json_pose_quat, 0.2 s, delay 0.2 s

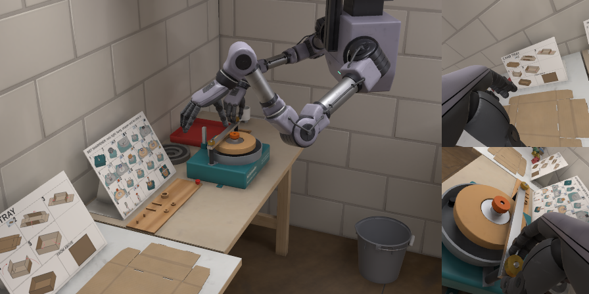R 382 -418 183, 0 -1 -100, 68 74 -1, 33, tips 15 23 124, 23 71 125, 5 71 125, -11 40 65, -27 38 59. L 593 424 527, 0 0 -100, -100 0 0, 96, tips 15 12 123, 26 -105 124, 5 -106 125, -16 -106 122, -40 -102 103. Base. Camera 725 1995 1202, -10 -90 -43, -99 12 -1
{"right": {"position": [0.382, -0.418, 0.183], "rotation": [0.002, 0.363, 0.932, -0.006], "gripper": 0.033, "thumb": [0.015, 0.023, 0.124], "index": [0.023, 0.071, 0.125], "middle": [0.005, 0.071, 0.125], "ring": [-0.011, 0.040, 0.065], "little": [-0.027, 0.038, 0.059]}, "left": {"position": [0.593, 0.424, 0.527], "rotation": [0.000, -0.707, 0.707, 0.000], "gripper": 0.096, "thumb": [0.015, 0.012, 0.123], "index": [0.026, -0.105, 0.124], "middle": [0.005, -0.106, 0.125], "ring": [-0.016, -0.106, 0.122], "little": [-0.040, -0.102, 0.103]}, "base": [0.000, 0.000, 0.000]}

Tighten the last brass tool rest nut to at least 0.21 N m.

{"right": {"position": [0.382, -0.418, 0.185], "rotation": [-0.002, 0.019, 1.000, 0.000], "thumb": [0.015, 0.022, 0.124], "index": [0.022, 0.070, 0.125], "middle": [0.005, 0.070, 0.125], "ring": [-0.011, 0.040, 0.066]}, "left": {"position": [0.593, 0.425, 0.527]}}
